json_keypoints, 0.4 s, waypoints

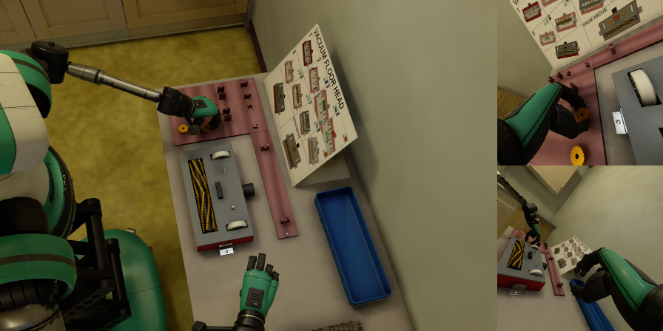R 476 -222 953, 32 56 -77, 36 68 64, 23, tips 15 28 125, 24 66 126, 6 66 125, -10 41 66, -21 39 60. L 483 292 783, 0 -1 -100, -95 -30 0, 22, tips 15 -26 124, 24 -63 125, 6 -63 125, -10 -41 58, -21 -41 53. Base. Camera 295 -560 2171, 17 44 -88, 96 -27 5
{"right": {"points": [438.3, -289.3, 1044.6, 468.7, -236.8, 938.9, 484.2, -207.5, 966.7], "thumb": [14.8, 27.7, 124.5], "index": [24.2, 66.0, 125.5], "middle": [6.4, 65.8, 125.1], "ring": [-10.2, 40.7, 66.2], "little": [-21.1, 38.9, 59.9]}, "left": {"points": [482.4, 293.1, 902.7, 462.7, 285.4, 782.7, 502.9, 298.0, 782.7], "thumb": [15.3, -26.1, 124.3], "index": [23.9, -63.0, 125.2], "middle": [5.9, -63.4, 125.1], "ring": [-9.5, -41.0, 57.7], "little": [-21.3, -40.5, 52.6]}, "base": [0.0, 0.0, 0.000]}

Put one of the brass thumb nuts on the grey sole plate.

{"right": {"points": [438.2, -288.9, 1044.9, 468.6, -236.5, 939.1, 484.1, -207.2, 967.0], "thumb": [14.7, 27.9, 124.5], "middle": [6.4, 65.7, 125.0], "ring": [-10.2, 40.7, 66.3], "little": [-21.5, 38.7, 59.8]}, "left": {"points": [482.1, 291.1, 950.6, 469.5, 286.0, 830.6, 495.5, 294.1, 830.6], "thumb": [16.0, -38.7, 121.3], "index": [22.9, -57.1, 123.4], "middle": [6.1, -58.6, 123.4], "ring": [-10.6, -41.9, 55.9], "little": [-21.3, -41.5, 50.7]}, "base": [0.0, -0.1, 0.000]}
